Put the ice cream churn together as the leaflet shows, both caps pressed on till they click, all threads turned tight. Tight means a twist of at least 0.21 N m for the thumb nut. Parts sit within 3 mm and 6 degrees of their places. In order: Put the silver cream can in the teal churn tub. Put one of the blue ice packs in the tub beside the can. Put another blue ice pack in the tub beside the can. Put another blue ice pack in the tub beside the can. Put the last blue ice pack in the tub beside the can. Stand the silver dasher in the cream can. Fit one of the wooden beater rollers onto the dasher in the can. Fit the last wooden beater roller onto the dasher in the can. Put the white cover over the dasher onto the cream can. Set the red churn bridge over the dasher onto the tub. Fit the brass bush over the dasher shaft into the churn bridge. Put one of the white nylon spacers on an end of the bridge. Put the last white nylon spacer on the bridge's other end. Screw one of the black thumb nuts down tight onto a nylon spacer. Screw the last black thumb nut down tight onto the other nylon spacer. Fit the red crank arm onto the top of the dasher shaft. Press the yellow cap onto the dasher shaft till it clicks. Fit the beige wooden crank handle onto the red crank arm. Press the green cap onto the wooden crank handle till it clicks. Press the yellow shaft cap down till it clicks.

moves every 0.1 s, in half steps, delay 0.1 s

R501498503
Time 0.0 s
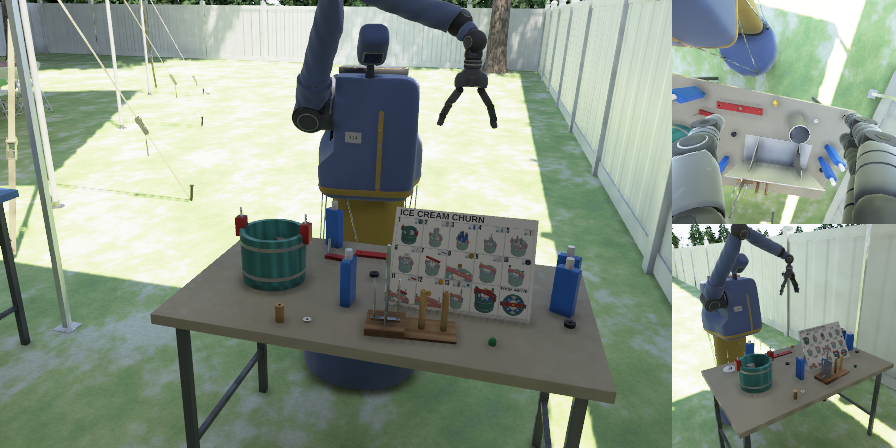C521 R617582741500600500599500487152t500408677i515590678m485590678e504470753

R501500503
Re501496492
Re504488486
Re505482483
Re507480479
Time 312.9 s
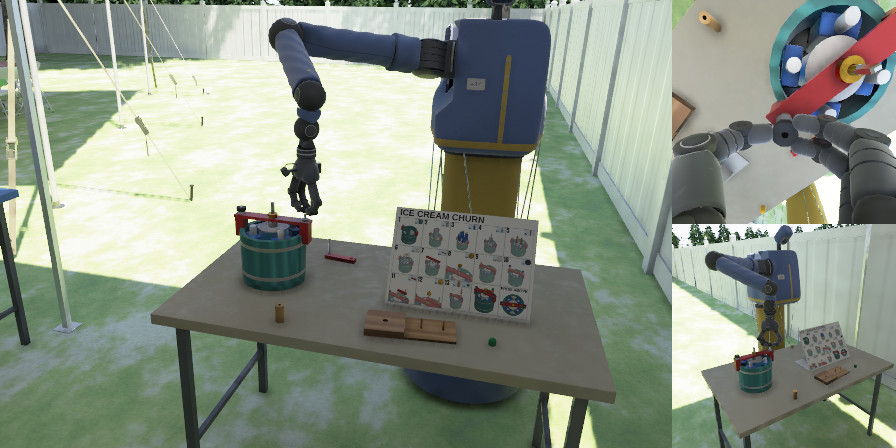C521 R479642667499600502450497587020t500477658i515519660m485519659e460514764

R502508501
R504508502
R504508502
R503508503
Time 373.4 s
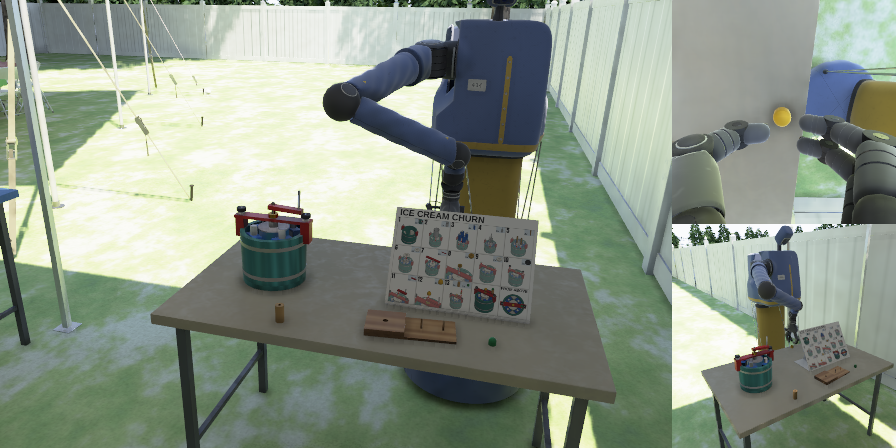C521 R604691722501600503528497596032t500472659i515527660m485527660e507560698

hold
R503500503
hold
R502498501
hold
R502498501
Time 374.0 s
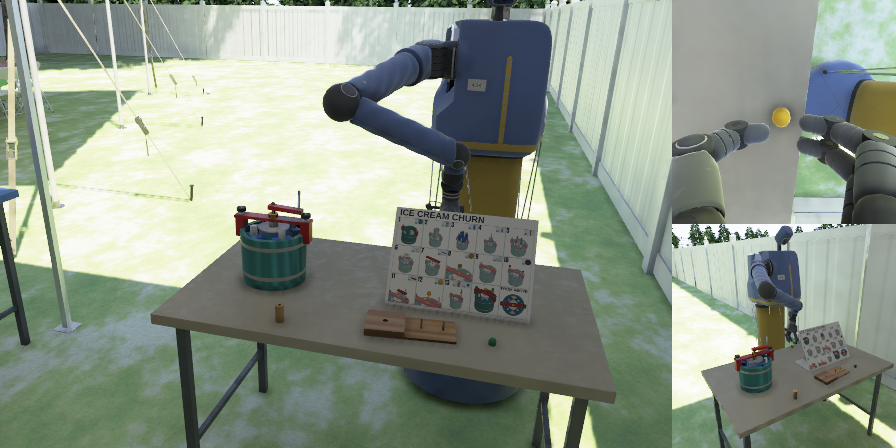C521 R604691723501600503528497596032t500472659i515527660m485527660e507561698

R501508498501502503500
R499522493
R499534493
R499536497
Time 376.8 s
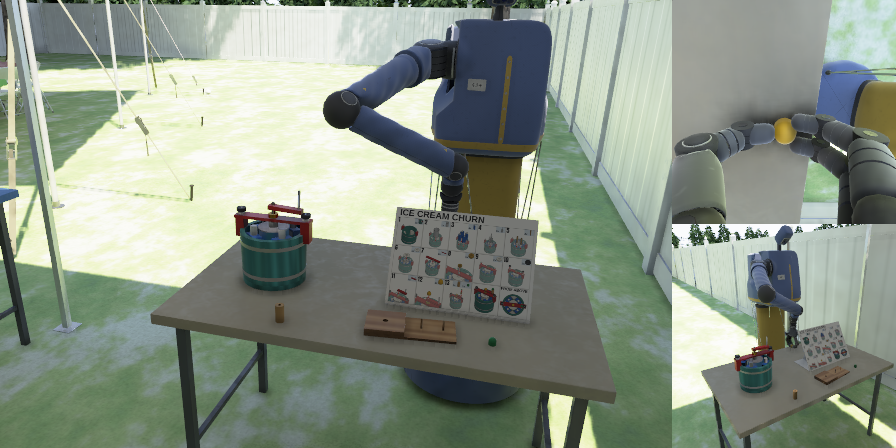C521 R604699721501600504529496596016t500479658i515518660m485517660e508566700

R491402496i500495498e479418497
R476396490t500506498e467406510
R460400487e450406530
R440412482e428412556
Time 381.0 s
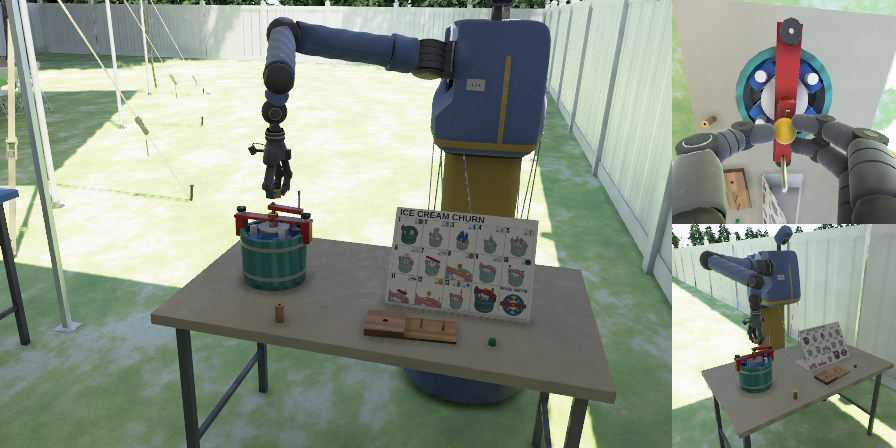C521 R456630673500600504528497596016t500479658i515518660m485517660e457513774

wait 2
R500500504
R498502505
R495504507
R495504507
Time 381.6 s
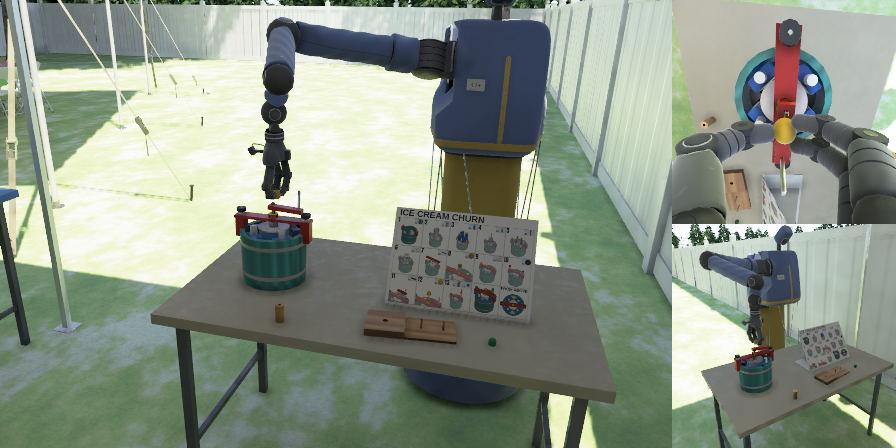C521 R456631673500600504528497596016t500479658i515518660m485517660e457514775

R495504507
R495504507
R495504507501500498500
R497504507
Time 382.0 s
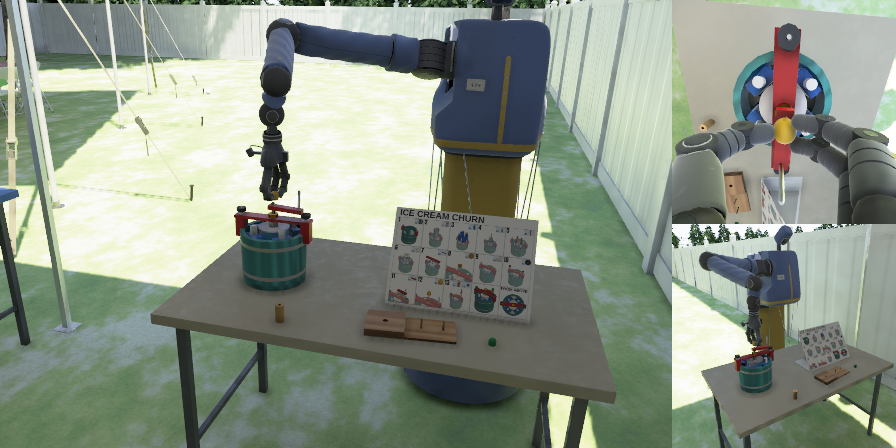C521 R454633674500600504528496596016t500479658i515518660m485517660e457514775

R500506504
R501508503
R502508501
R502508501
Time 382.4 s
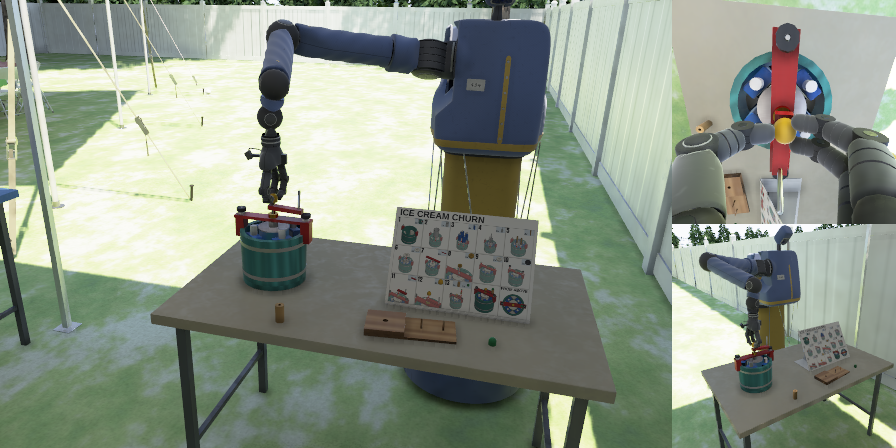C521 R453635675501600504528496596016t500479658i515518660m485517660e457515775

R504508502
R504508502
R504504502
hold
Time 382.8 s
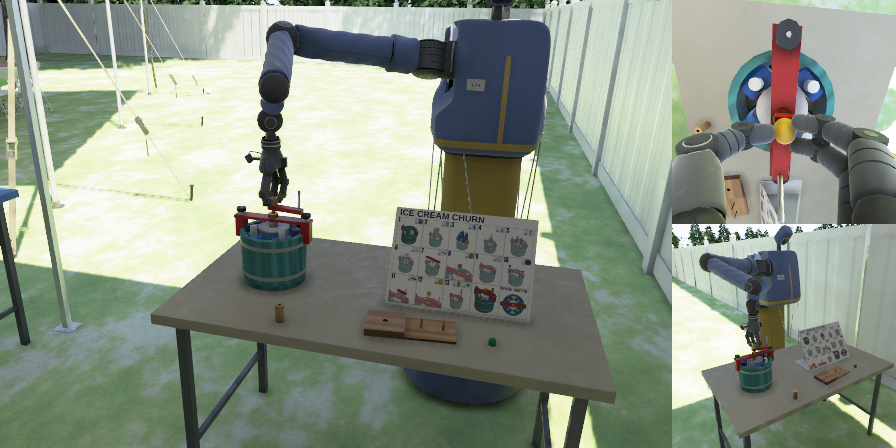C521 R453637675501600504528496596016t500479658i515517660m485517660e457516775

hold
Rt500502499i500497498m500497498
Rt500499500i500499500m500499500
Rt500499500i500502500m500502500
Rt500498500i500503500m500503500
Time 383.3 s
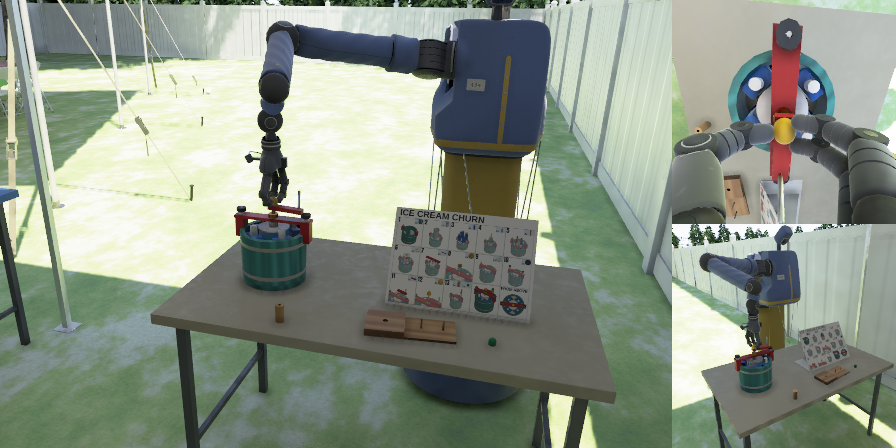C521 R453637675501600504528496596017t500477658i515517660m485517660e457516775

Rt500497500i500504500m500504500
hold
Rt500499500i500503500m500503500
Rt500501500
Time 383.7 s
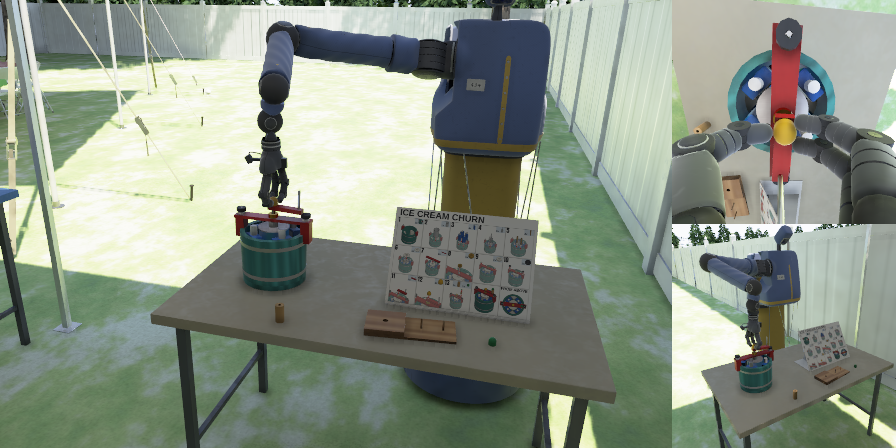C521 R453638675501600504528496596024t500475658i515521660m485521660e457517775

R504488502497500501500i500501500
R504474500492500503500
R504464500492500503500t500506500i500495500m500495500
R504464500t500505500
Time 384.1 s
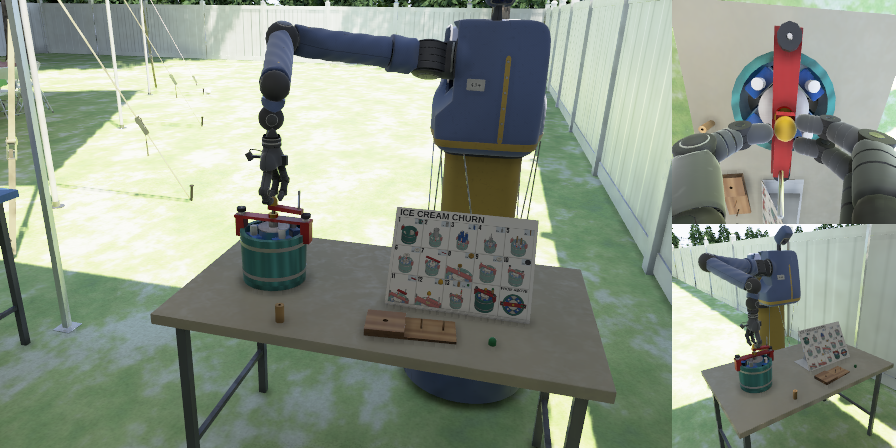C521 R453635675500600501528499596024t500476658i515522660m485523660e456516777

R503474497t500504500i500495500m500495500
Rt500503500i500495500m500495500
R504500500t500503500e502500490
R504508502t500499500i500499500m500499500e502500490
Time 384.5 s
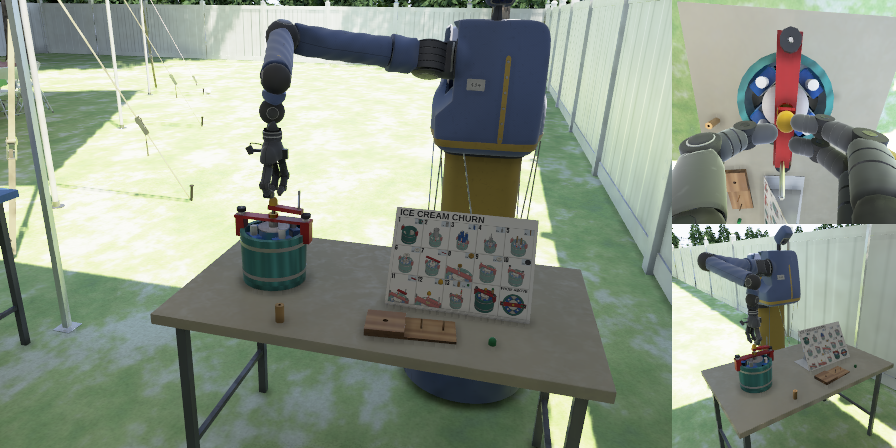C521 R454631674500600500528500596012t500482659i515516660m485516660e456515779

R503508503t500501499i500498499m500498499
R503506503t500502500i500499500m500499500
R503506503t500502499m500498499
R502508501t500503499i500498500m500497499
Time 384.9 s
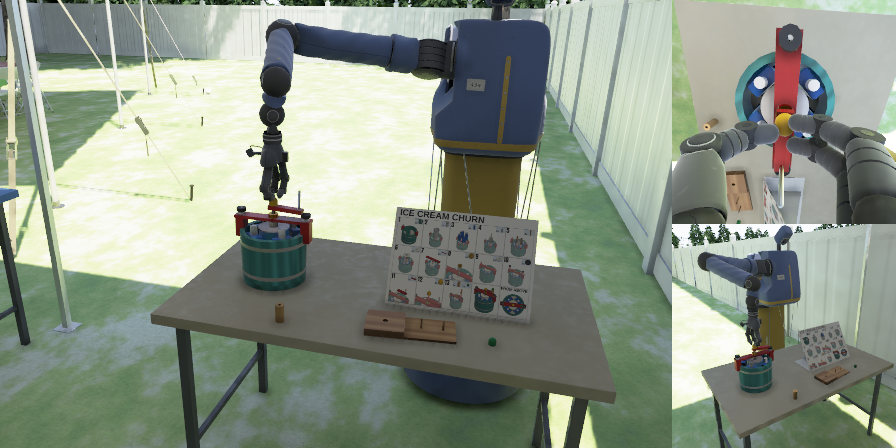C521 R454633674500600500528500596009t500483658i515514659m485514660e456515778

R502510501t500502499m500498499
R504514502
hold
R503514503
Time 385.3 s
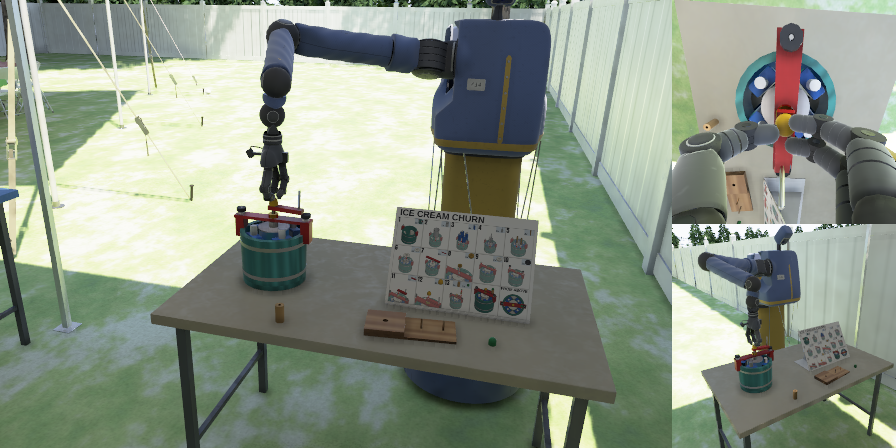C521 R454634674499600500528500596008t500483657i515515658m485512659e456515778

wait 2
R503506503
R503500503
R504496502
R504492502
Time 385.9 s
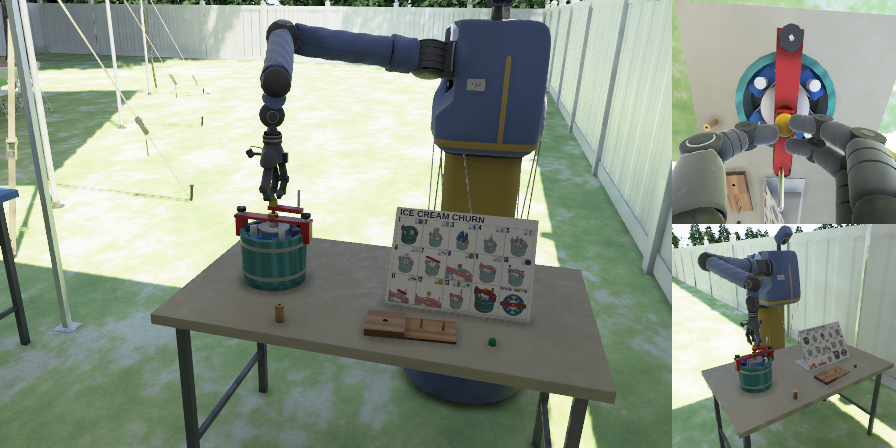C521 R454634674499600500528500596008t500483658i515515659m485512659e456516778

R504490502t500501500i500499500m500502500
R505490502t500497501i500503500m500505501
R505486502t500495501i500506500m500507501
R503484503i500506501
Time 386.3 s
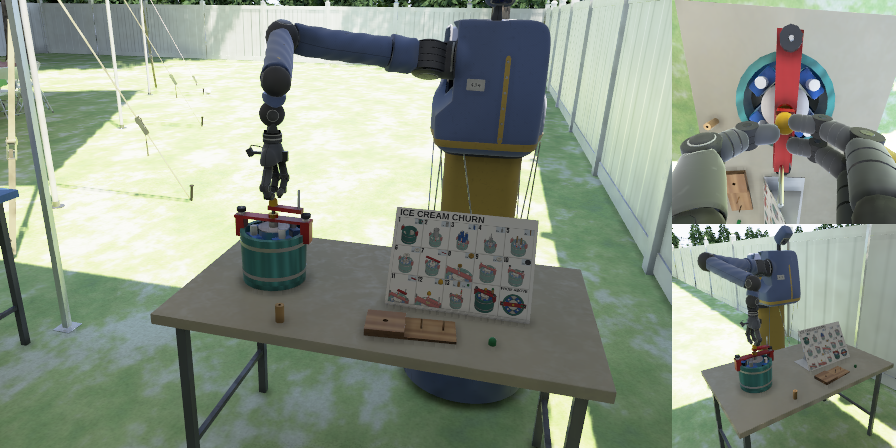C521 R454633674500600500528500596010t500483658i515515659m485515659e456515778

R501486503
hold
hold
hold
R505476493t500493500i500506500m500507500
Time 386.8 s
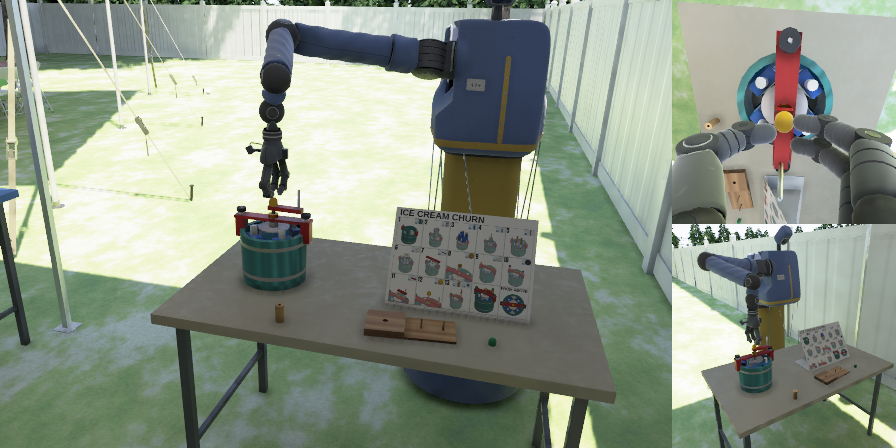C521 R454631674500600500528500596017t500479658i515520660m485519660e456515779

R506458481
R512464448i500505500e518482440
R517486418e528482405
R520504400503500499500
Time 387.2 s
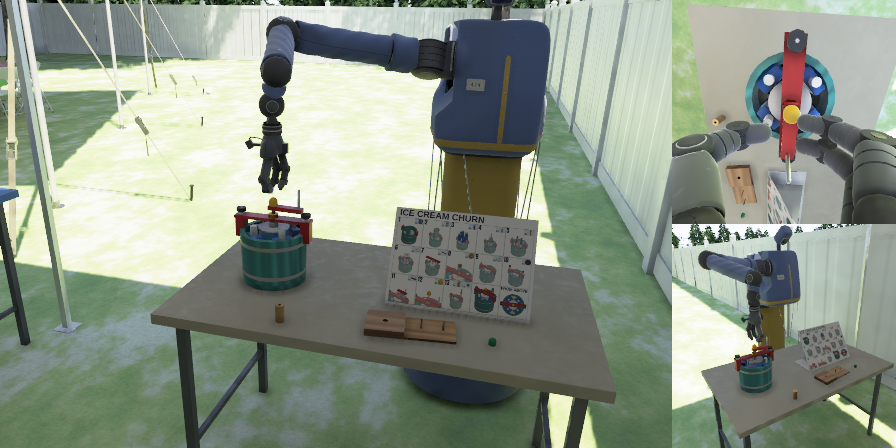C521 R454625669500600500528500596029t500473658i515525660m485525660e458512774

R519514397
R517520401
R516522404499500502500
R518524405
